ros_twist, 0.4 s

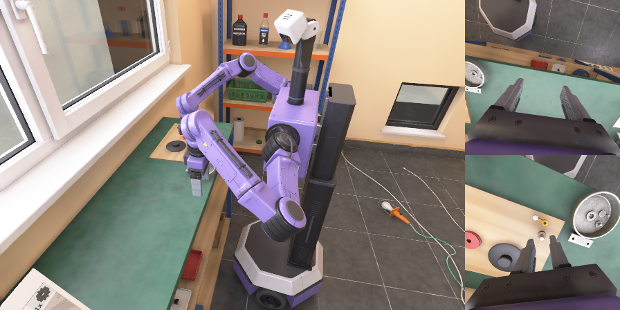R 466 111 884, 0 0 -100, -61 80 0, 30. L 287 421 971, 0 0 -100, -12 99 0, 74. Base. Camera 19 1017 1528, 22 -79 -57, -96 -28 2

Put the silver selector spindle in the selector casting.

right_twist: {linear: {x: 0.002, y: -0.004, z: -0.069}, angular: {x: -0.02, y: -0.01, z: 0.00}}
right_gripper: {position: 0.030}
left_twist: {linear: {x: 0.000, y: 0.000, z: 0.000}, angular: {x: 0.00, y: 0.00, z: 0.00}}
left_gripper: {position: 0.074}
cmd_vel: {linear: {x: 0.000, y: 0.000}, angular: {z: 0.000}}
